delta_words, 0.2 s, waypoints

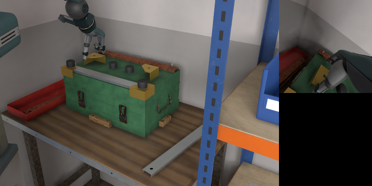R -184 428 1173, -13 99 5, 60 3 80, 64, tips 15 -7 124, 16 101 125, 6 43 74. Base. Camera 634, 0 46 89, 100 1 0

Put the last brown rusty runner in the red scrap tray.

R up 13 tipaway 0 open 1t500500500i500500500m500500500 B500500500
